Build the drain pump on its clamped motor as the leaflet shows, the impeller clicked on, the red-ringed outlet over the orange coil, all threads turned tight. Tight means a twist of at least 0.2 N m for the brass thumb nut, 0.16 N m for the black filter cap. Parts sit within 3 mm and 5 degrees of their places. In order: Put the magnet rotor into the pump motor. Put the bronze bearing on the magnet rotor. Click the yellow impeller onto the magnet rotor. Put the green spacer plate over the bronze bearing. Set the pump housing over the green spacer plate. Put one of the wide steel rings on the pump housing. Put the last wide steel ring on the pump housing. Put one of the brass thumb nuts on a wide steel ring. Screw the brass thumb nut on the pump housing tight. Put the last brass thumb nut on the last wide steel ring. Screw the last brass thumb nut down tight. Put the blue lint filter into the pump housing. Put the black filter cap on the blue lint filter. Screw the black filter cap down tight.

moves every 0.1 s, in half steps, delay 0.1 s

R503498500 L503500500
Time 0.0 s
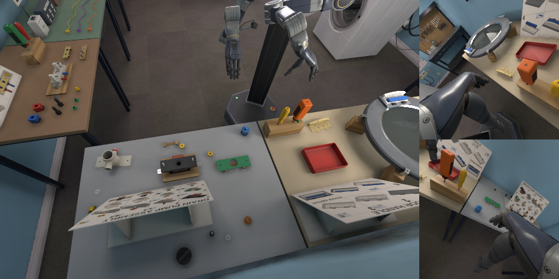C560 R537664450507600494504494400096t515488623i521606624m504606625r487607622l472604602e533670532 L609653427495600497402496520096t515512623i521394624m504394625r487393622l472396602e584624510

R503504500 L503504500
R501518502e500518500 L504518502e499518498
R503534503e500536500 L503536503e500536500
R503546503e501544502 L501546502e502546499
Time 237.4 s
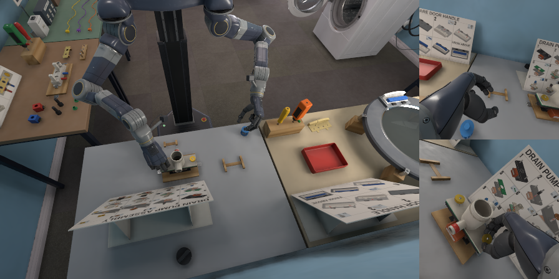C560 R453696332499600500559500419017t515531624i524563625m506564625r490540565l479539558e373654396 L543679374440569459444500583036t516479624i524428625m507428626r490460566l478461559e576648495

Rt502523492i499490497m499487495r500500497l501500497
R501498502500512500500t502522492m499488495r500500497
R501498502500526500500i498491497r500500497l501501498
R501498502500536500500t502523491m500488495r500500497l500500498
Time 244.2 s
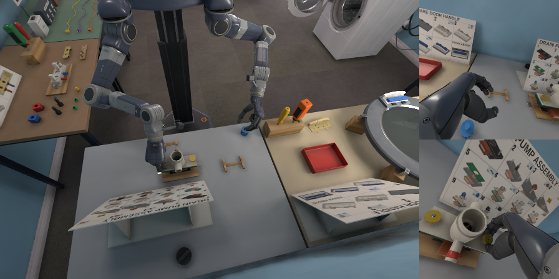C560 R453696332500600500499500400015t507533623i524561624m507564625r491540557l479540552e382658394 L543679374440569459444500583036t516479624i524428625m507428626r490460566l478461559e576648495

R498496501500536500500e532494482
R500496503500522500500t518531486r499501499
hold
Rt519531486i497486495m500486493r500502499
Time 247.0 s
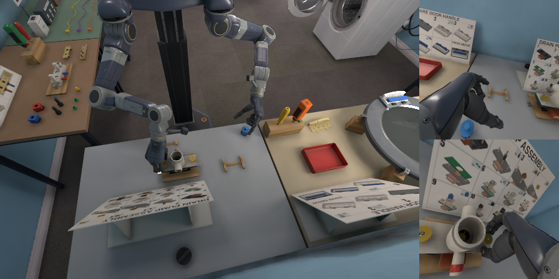C560 R453696332500600500477500403035t514522624i524571625m506572625r490540566l479539559e388658391 L543679374440569459444500583067t515508624i518397625m506457584r490460566l478461559e576648495

Lm500500495
Lm500500498
hold
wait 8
R498492501 L499492508500494500500t500494501i499514502
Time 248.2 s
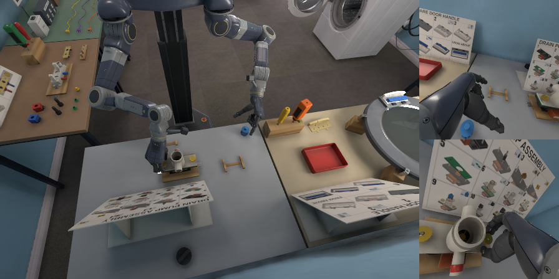C560 R453696332500600500477500403035t514522624i524571625m506572625r490540566l479539559e388658391 L543679374440569459444500583072t515512623i515394623m506456574r490460566l478461559e576648495

R497486503 L501484514500486500500t500489501i499519502
R488474507499500496500 L503480526500474500500t500488501
R475464510497500487500 L506480536502462499500t500487500i500512500
R455460518496498475500 L508488545502454499500t500488500i500512500
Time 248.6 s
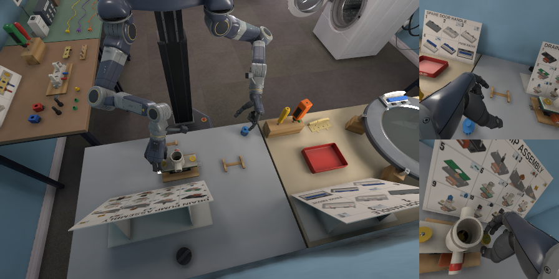C560 R453693333501600500477501403035t514522624i524571625m506572625r490540566l479539559e387658391 L544677377444569453435500576053t515502624i514411625m506456574r490460566l478461559e572653498

R437460527492498465500 L512498550502446499500t500488500i500512500e442554526
R421464535489498455500e413550606 L510504551502444499500t500488500i500512500e481508518
R413470539490496449500e424558635 L509508549503444497500t500489500i500505500e507490505
R412478540491496448500e452564654 L510516548502446499500t500490500i500505500e502502490
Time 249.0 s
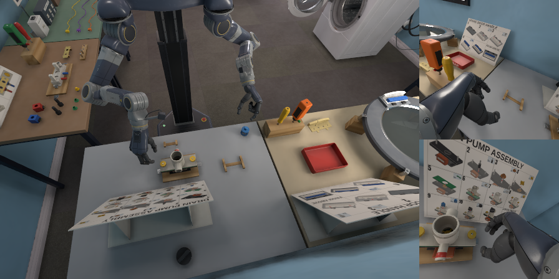C560 R441684338526596495478500402035t514522624i524571625m506572625r490540566l479539559e372665406 L547676387466569436411500546031t515487624i515425625m506457574r490460566l478461559e561662505

R415484538490496449500e483560655 L512526544502448499500t500499500i500502500e498514481
R422490534491498453500e507550636 L510546535503456500500t501495499i502512498m500500499r500499499e505510478
R433492528493498459500e521536606 L506564526503466500500t500498500i500502500m500499500r500499500e514500473
R452496520495498471500e521522568 L504568512502476499500t500496500m500500501e525492470
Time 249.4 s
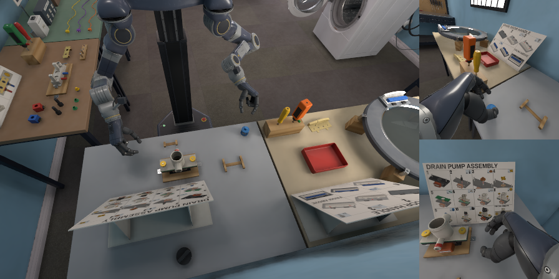C560 R423680347563576489482501402035t514522624i524571625m506572625r490540566l479539559e368680444 L551683396495570429400500507018t515479624i516434625m506457574r490460565l478461559e562663501

R470500514496500483500e516512539 L501558502502486499500t500491498i500506498m500500499r501500500l501500499e531486465
R486502508499500493500e508506517 L502538499t500498500i500499500m500500501r500500501l501500500e526488472
R495500504 L500518497m500500501e516490482
Lm500500501e508496488
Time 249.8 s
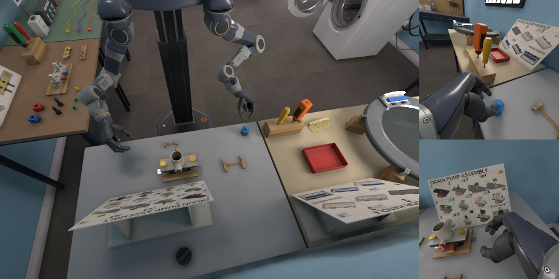C560 R418679349572568487482500402035t514522624i524571625m506572625r490540566l479539559e371682449 L552694396502570429400500498013t515473624i516435625m506456574r490460566l479461559e567661495

R500498503500500500500 L500502500
hold
hold
R498500501
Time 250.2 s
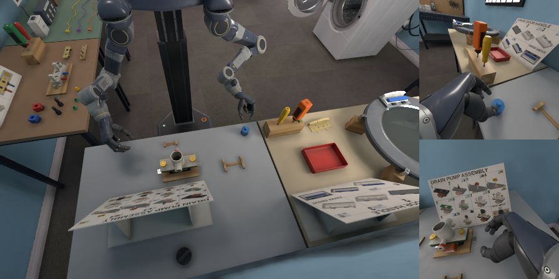C560 R418679349572568487482501402035t514522624i524571625m506572625r490540566l479539559e370682449 L552695396501571429400500498016t515475624i515432625m506456575r490460566l479461559e568661495

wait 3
L500506497
L500512490
L501522482500498500500
L502530473
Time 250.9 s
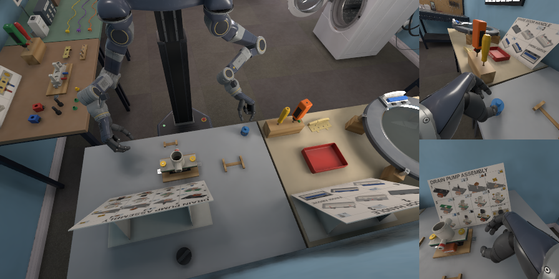C560 R418679349572568487482500402035t514522624i524571625m506572625r490540566l479539559e370682449 L552696395501571429400500498016t515475624i515432625m506456575r490460566l479461559e567661494

L502530473
L500524477
L500516487
L501508494
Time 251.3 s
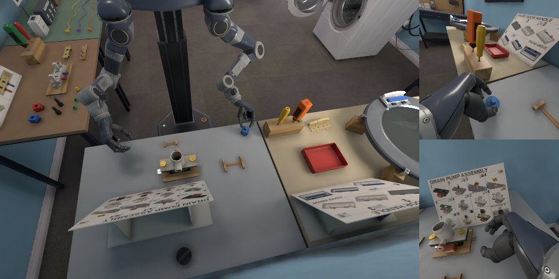C560 R418679349572568487482501402035t514522624i524571625m506572625r490540566l479539559e370682449 L552702389502571430400500497016t515475624i515432625m506456575r490460566l479461559e565666489

hold
hold
Lt500496500i499503500
Lt500495500i499504500
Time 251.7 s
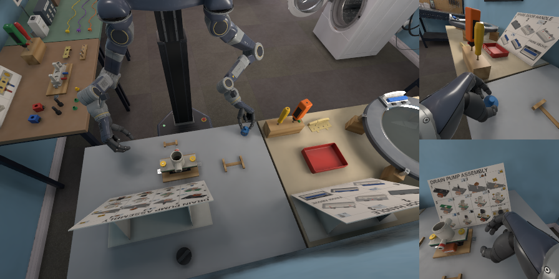C560 R418679349572568487482500402035t514522624i524571625m506572625r490540566l479539559e370682449 L552703388502571429400500497015t515475624i515432625m506457575r490460566l479461559e565667489

Lt500495500i500504500
Lt500496500i501505500
Lt500496500i501505500
Li500505500
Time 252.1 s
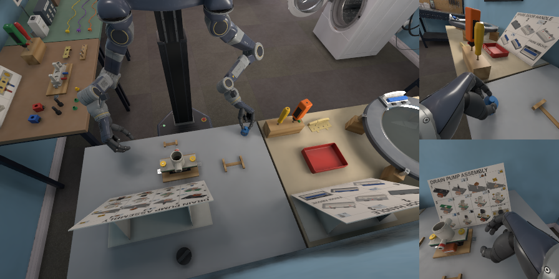C560 R418679349572568487482501402035t514522624i524571625m506572625r490540566l479539559e370682449 L552703388502571429400500497008t515469624i516437625m506457575r490460566l479461559e565667489

Lt500496500i500505500
Lt500500499i500501500
Lt500496498i501505498m500500499r500500499
Lt501491497i502509497m500500497r500500497l500500497
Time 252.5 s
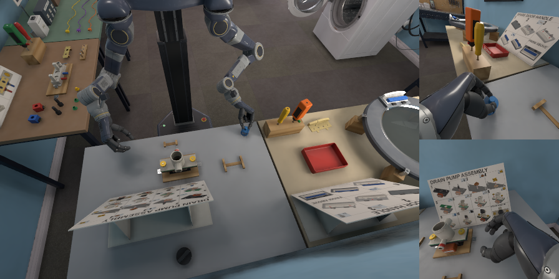C560 R418679349572568487482500402035t514522624i524571625m506572625r490540566l479539559e370682449 L552703388502571429400500497005t515468624i516440626m506457575r490460566l479461559e565667489

Lt501488497i502510496
Li501509497m500500497r500500497
Lm500500497r500500497l501499498
Lt501490497i501510497m500500497l501499498
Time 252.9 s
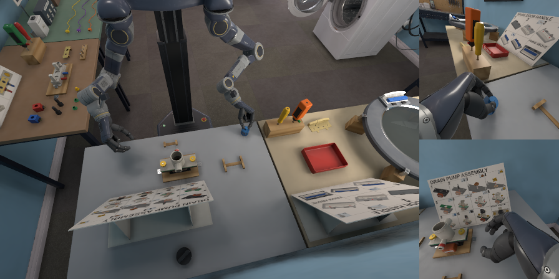C560 R418679349572568487482501402035t514522624i524571625m506572625r490540566l479539559e370682449 L552703388502571429400500497003t515466624i516440625m506456571r490460562l479460556e565667489

Lm500500497r500500497l501499498
L498498501m500500497r500500497l500500498
L497492500
L495484497498502501500m500500497r500499497l500500498
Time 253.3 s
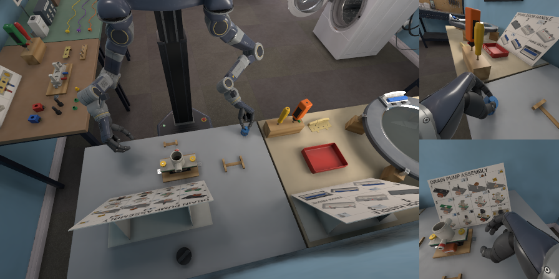C560 R418679349572568487482500402035t514522624i524571625m506572625r490540566l479539559e370682449 L552703388502571430400500497003t515466624i516440625m507456567r490460559l479459554e565667489

L481474489498506501500
L464462480500510500500m500500497l500499498e501506466
L441452465500514500500e493518444
L423446452500518500500m500499498r500499499e482530427
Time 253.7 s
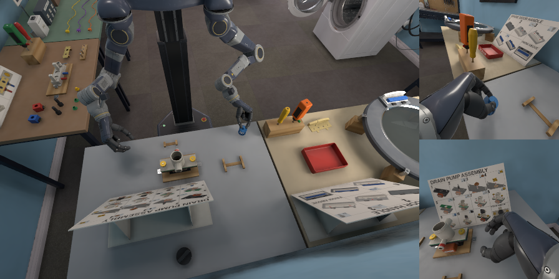C560 R418679349572568487482500402035t514522624i524571625m506572625r490540566l479539559e370682449 L546697384498571429400500503003t515466624i516440625m507456564r490459557l478459552e565667485

L413446446500520500500e474532413
L408448443499522498500e469528407
L407448441499524498500r499499499e467518401
L405452443498524501500e469504397
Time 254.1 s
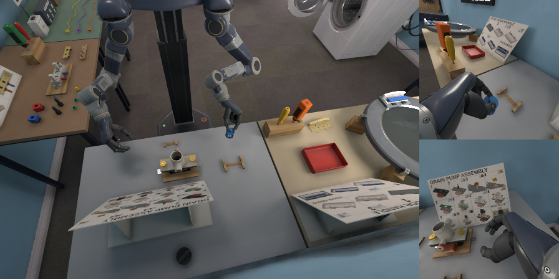C560 R418679349572568487482501402035t514522624i524571625m506572625r490540566l479539559e371682449 L527685372487571431402500518004t515466624i516440625m507455563r490458556l478459551e560674467

L404454441498524501500e472492394
L404454438497524500500e470480393
L403454440497524500500e469470397
L404454441498526501500e466464404
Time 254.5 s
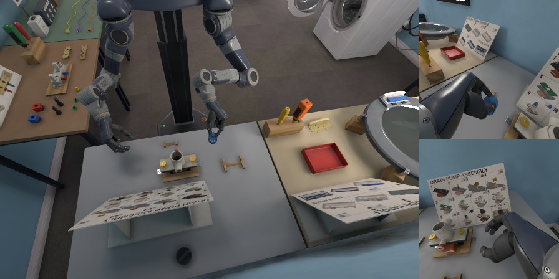C560 R418679349572568487482501402035t514522624i524571625m506572625r490540566l479539559e371682449 L503674357474571435407500537004t515466624i516440625m507455563r490458556l478459551e551670438

L404458441500526500500e463460412
L403460440500524500500e458458419
L407466441498524501500e456458430
L413474446498522501500e461464444
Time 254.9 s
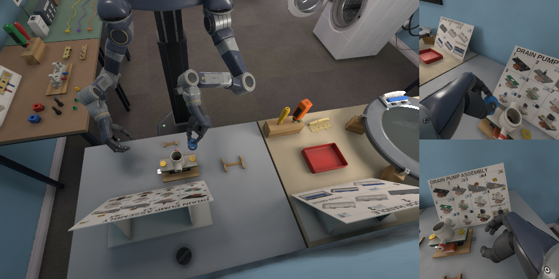C560 R417679349572568487482501402035t514522624i524571625m506572625r490540566l479539559e371682449 L481666343462571441416499554004t515466624i516440625m507455563r490458556l478459551e542661420

L433484459497518500500e467474462
L455494472497514500500e477484478
L479502486
L495506497
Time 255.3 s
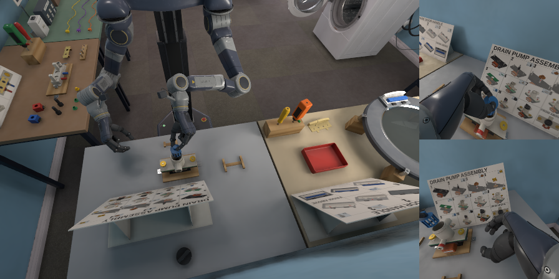C560 R417679349572568487482501402035t514522624i524571625m506572625r490540566l479539559e371682449 L470664337456571445421500562004t515466624i516440625m507455563r490458556l478459551e536657414

hold
L501502502
hold
hold
hold
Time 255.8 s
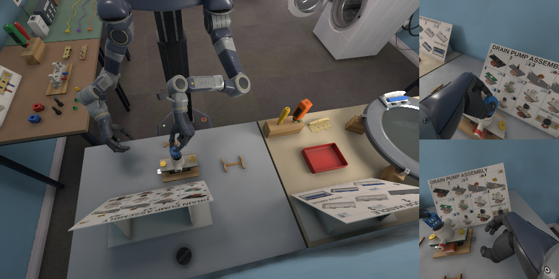C560 R417679349572568487482501402035t514522624i524571625m506572625r490540566l479539559e371682449 L469665336456571444422500562004t515466624i516440625m507455563r490458556l478459551e536658414

hold
hold
L504498505
hold
hold
L503500503
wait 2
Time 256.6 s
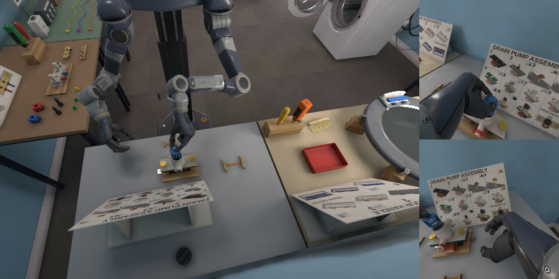C560 R417679349572568487482501402035t514522624i524571625m506572625r490540566l479539559e371682449 L470665336456571444422500562004t515466624i516440625m507455563r490458556l478459551e536658414

L501504502
L503510500501500502500
L504516502
L503516503
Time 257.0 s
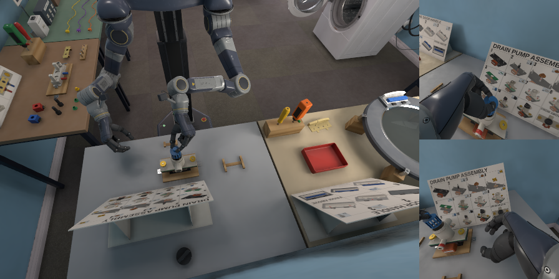C560 R417679349572568487482501402035t514522624i524571625m506572625r490540566l479539559e371682449 L470667336456571445422499562004t515466624i516440625m507455563r490458556l478459551e536659415

L501514502
L501510502
L501508502
L501504502
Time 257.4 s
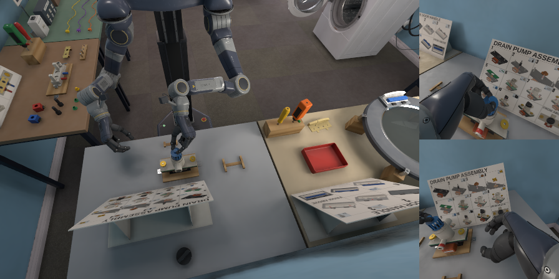C560 R417679349572568487482501402035t514522624i524571625m506572625r490540566l479539559e371682449 L470670336456571445422499562004t515466624i516440625m507455563r490458556l478459551e536661416

L503502503
hold
hold
hold
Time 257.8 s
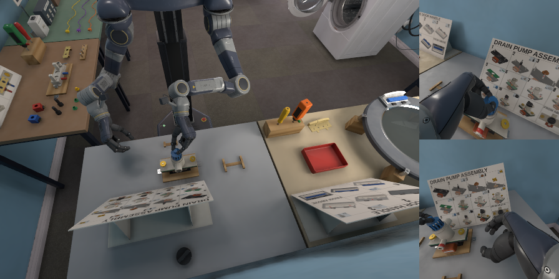C560 R417679349572568487482501402035t514522624i524571625m506572625r490540566l479539559e371682449 L470671336456571445422499562004t515466624i516440625m507455563r490458556l478459551e536661417

L500504503
L500512503
L501522502e503506507
L503528500e505508509
L503532503e504512512
